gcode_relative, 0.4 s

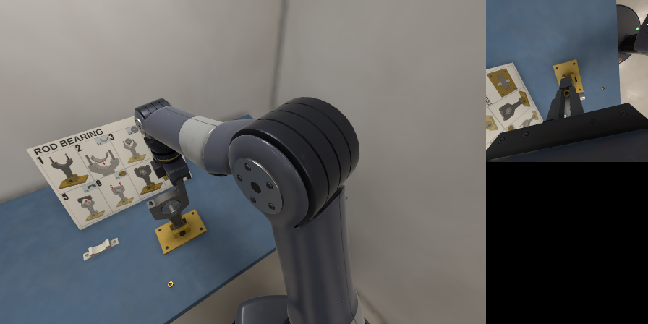R 388 349 216, -1 -1 -100, -80 -60 1, 12. Base. Head 2 45. Camera 22 158 692, 70 3 -71, 4 -100 0

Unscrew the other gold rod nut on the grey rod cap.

G91 G1 X0.0 Y0.0 Z0.0 A0.6 B0.1 C45.8 S8.4
